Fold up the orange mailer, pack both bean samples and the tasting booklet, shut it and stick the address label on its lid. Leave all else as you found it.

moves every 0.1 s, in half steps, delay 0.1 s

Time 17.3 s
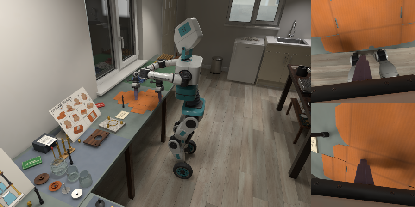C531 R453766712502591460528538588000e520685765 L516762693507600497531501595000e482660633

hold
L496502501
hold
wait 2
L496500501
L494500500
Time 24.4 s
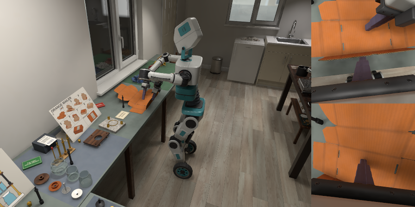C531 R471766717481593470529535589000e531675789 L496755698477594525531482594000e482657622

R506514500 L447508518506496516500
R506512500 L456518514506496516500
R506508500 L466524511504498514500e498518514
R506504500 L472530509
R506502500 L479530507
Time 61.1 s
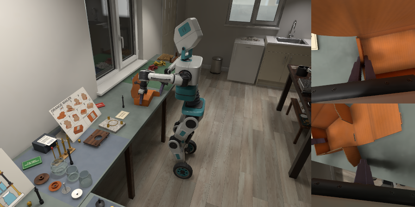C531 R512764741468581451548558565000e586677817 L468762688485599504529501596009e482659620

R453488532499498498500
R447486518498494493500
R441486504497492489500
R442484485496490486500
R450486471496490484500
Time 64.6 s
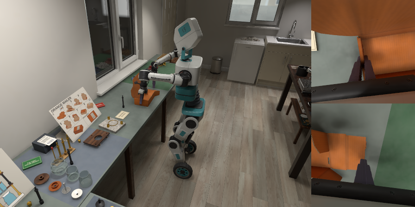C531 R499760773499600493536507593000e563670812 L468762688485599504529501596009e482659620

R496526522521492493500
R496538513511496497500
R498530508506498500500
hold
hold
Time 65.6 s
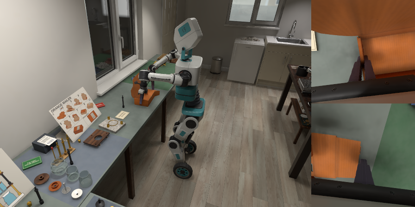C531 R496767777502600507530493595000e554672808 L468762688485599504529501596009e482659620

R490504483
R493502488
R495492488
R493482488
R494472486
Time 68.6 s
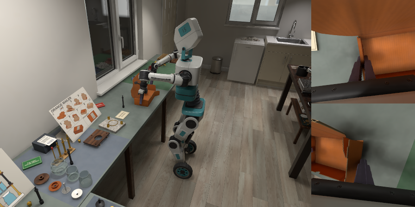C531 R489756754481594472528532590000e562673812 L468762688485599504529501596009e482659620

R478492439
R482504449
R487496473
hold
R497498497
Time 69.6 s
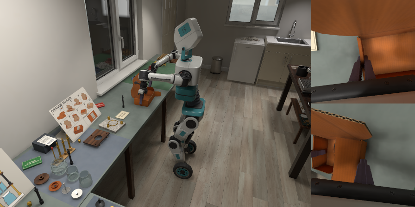C531 R485754743477593471527535590000e556673809 L468762688485599504529500596009e482659620

R502494513486502504500
R503488524477500508540
R502474515481500507535
R494464498491500504521
R490472485e490482497
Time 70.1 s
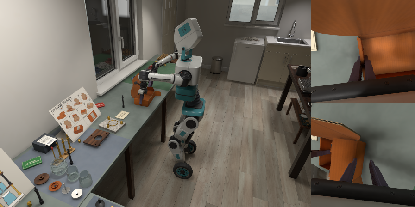C531 R486749746473587459526547584049e565673813 L468762688485599504529501596009e482659620

R491494481e485488496
R492510477502500499500e478500491
R492522477504500499497
R490522476509500496500
R492522479514500494500
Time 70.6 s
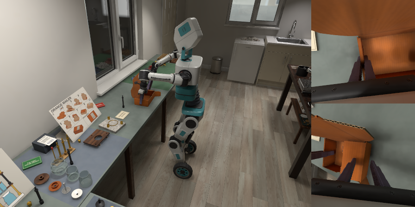C531 R484750740473588462526545585049e561672811 L468762688485599504529501596009e482658620

R493518481521500493500
R495516488523500492500
R497520497521500492500
R498522501519500493497
R497526503514500496500
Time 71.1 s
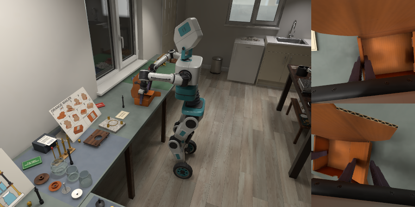C531 R483754737479595478528527592043e548671805 L468762688485599504529501596009e482658620

R499528504511500497494
R500528506514500496500
R500528508519500493491
R500526508519500493500
R502524509519500493492
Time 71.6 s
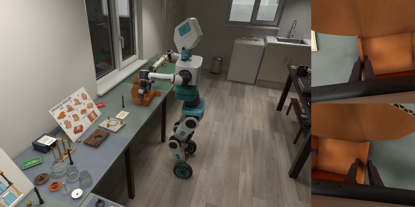C531 R483760737483598493529512595029e539671798 L468762688485599504529501596009e482658620

R502518509523500492500
R502518509526500491490
R503516511510500495490
R502512513496500501490
R502508513489500501490
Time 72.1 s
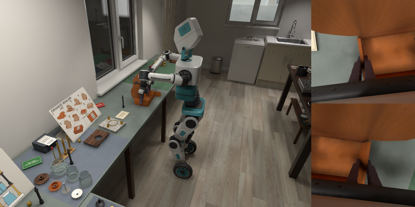C531 R483761738485599501529503596020e535671794 L468762688485599504529501596009e482658620

R503506511489500501490
R503504511491500502491
R501502511498500501492
R500502508511500497492
R500504508521500493493
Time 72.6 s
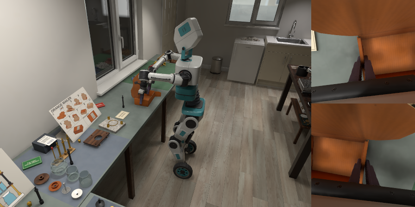C531 R484761739484599495529510595013e540671798 L468762688485599504530501595009e482658620

R498504506516500494494
R498504508507500496494
R498506506502500499494
R497504503502500501495
hold
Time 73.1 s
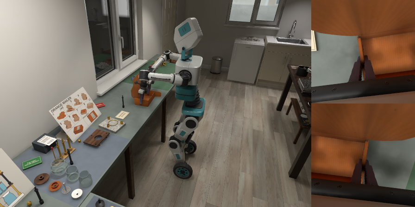C531 R484761739487599504529500596009e535670794 L468762688485599504530501595009e482658620

hold
hold
R499504502486500504500
R501500502477500508512
R501500502479500507500
hold
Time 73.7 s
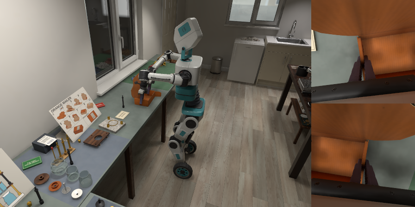C531 R485761739484599496529508595012e540671798 L468762689486599505530500595009e482658620

hold
hold
hold
R498500499496500501511
R497496495
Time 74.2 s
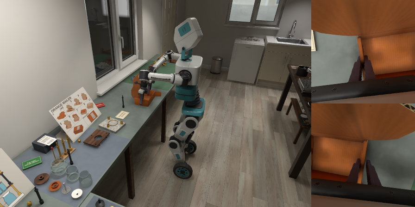C531 R485760740483598493529512595032e541672800 L468762689486599505530500595009e482658620

R495490490498500499513e495490496
R493478488493500502500e503486503
R495468490486500504507
R497458497493500502500
R498454501504500499514
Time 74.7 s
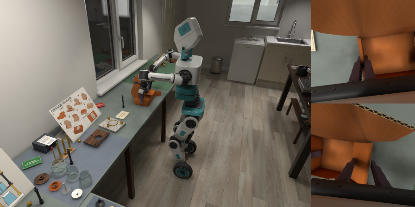C531 R484754737481597486529519594052e543669801 L468762689486599505530500595009e482658620

R499450502516500494500
R500448506524500490500
R498456506521500492500
R498466501512500495505
R498472499507500498500
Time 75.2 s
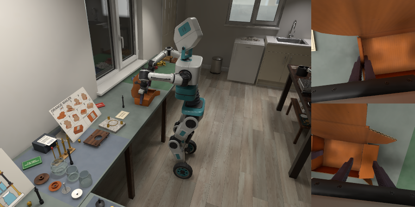C531 R484741738486599501530503595072e538661797 L468762689486599505530500595009e482658620

R498476501505500497500
R498486499
hold
R498502501
hold
R499502498500500500460
R501504482493500502460
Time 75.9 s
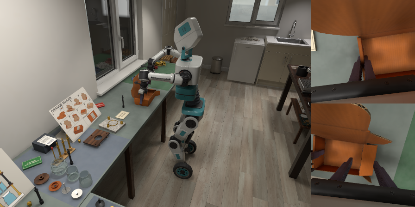C531 R484736738487599504530500596071e537658795 L468762689486599505530500595009e482658620

R504506466486500504460
R499510466484502506500
R492514471486500504460
R492522477491500502468
R492528483e490508491
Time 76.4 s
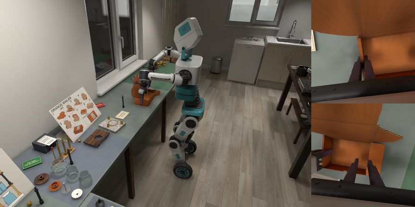C531 R485738731483598494530511595031e538661796 L468762689486599505530500595009e482658620

R495538490
R497546497
R499546504
R501540511
R507526525507500498500
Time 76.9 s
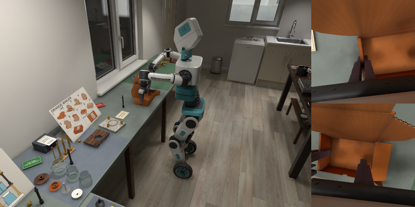C531 R484748729483598493530512595000e536665795 L468762689486599505530500595009e482659620

R512512539511500497500
R513502548512500495500
R515498554512500495500
R517500557509500496500
R517508557505500497500
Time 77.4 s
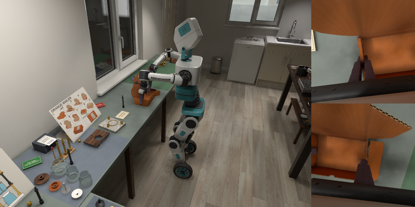C531 R487751740486599501530503595000e539665798 L468762689486599505530500595009e482659620

R515516556498500499500
R515524554491500504500
R516526553481500507500e580514548
R517526551472500509500e590516547
R513528548468500509500
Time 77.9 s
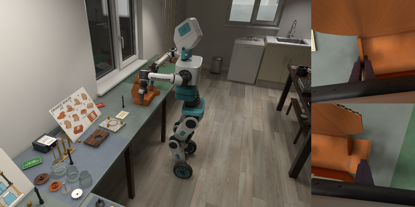C531 R492756755484599495530509595000e554667808 L468762689486599505530500595009e482659620

R514532546466500509500
R511534541466500509500
R506532535466500511500
R486526533466500511500
R465518534470500510500
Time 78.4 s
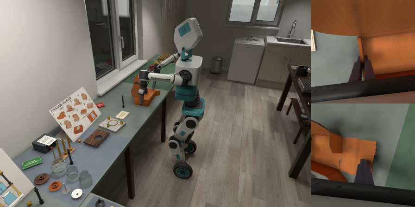C531 R496764767474588461527545585000e578675816 L468762689486599505530500595009e482659620

R469516522481500507500
R487520509
hold
hold
R495516503
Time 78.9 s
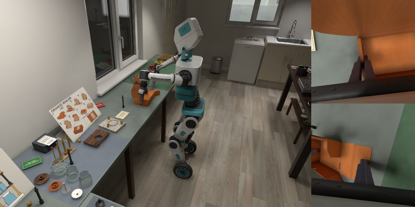C531 R491766771471582450525557578000e577678816 L468762689486599505530500595009e482659620

hold
L506524495
L502514499
L500504500500500500519
L498502501
hold
L498502501
hold
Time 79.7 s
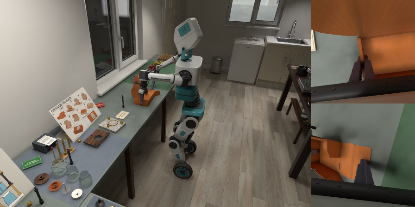C531 R491766771471582450525557578000e577678816 L468762689486599505529500596009e482659620

hold
hold
hold
R498520499 L498456501
R498524499 L499414502500500500497
R498526499 L510402509502500499500
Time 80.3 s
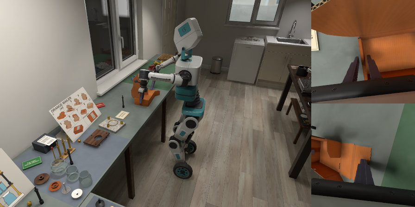C531 R491766771471582450525557578000e577678816 L468755689485599505530499596028e482657619

L526418518503500497500
L552456536507500496494
L576492553512500495486e502488523
L587508559514500494500e499496533
L589508559516500494496
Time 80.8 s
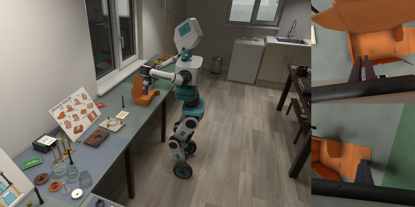C531 R491766771471582450525557578000e577678816 L482741698488598513530491595011e484647619

L589510559516500494500
L586512562514500494495
L576522568512500495500
L564536573509500496500
L549550577e509534584
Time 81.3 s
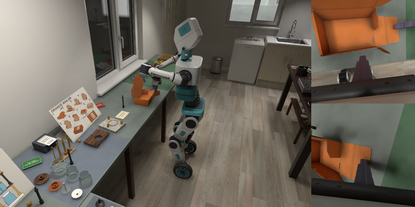C531 R491766771471582450525557578000e577678816 L505745715491596525529478593000e484650632

L534560577502500499500e515542586
L523572563e515552571
L515578548e515556556
L507552540
L501518540
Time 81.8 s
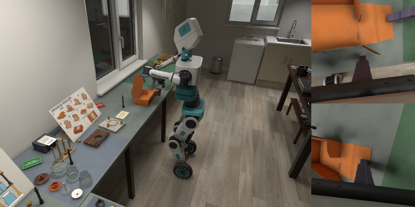C531 R491766771471582450525557578000e577678816 L514763732492596527528477593000e487663654

L494502542
L488502542
L478500539
L471498535
L468496530498500499500
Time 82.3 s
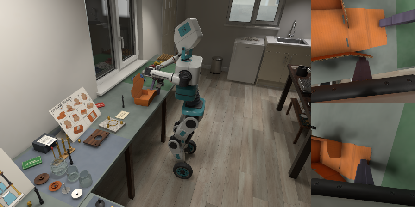C531 R491766771471582450525557578000e577678816 L511763743492596527528476593000e491667661

L468494524496500501500
L468492518492500498500
L467492513490502493500
L459492505486504490500
L448492493484502489500
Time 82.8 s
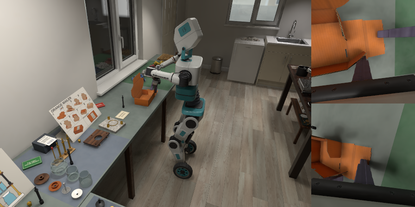C531 R491766771471582450525557578000e577678816 L503761747496598520529482594000e493669664

L447490481484502489500
L453492468484502489500
L463500464487502488500
L473508465493502488500
L483512460503500490500
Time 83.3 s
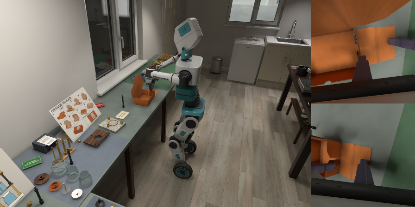C531 R491766771471581450525557578000e577678816 L492759740507599507529491595000e492671664

L490512455510500495500
L500510456511500497500
L511506462509500496500
L515504471507500496500
L514504479506500495500
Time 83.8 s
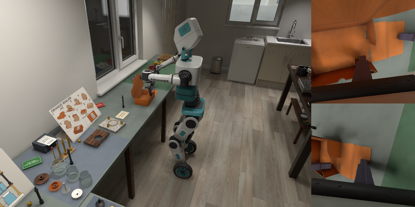C531 R491766771471581450525557578000e577678816 L492760729511598516529481594000e485672648

L510504488
hold
hold
L494502505
L486502521496500501500
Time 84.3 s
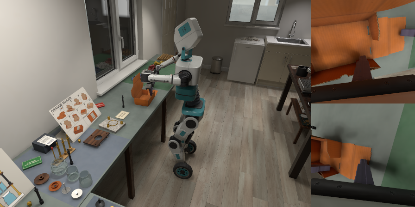C531 R491766771471581450525557578000e577678816 L494760726513598518528479594000e484672643

L476500541489500503500
L482496555484500504500
L495492561486500506500
L514494560494500513500
L524496553504498516500
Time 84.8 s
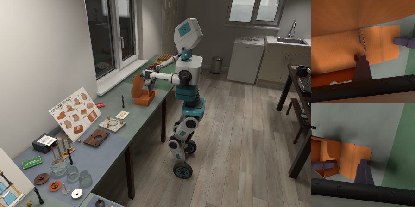C531 R491766771471582450525557578000e577678816 L491759739509599508529490595000e490673660

L516500532505498512500
hold
L497502503502500501500
hold
L498502501
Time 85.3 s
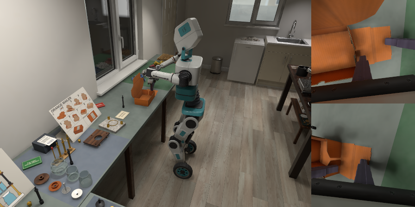C531 R491766771471582450525557578000e577678816 L494758744502599510529490595000e493671665

hold
hold
hold
L495504503
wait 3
L499460504
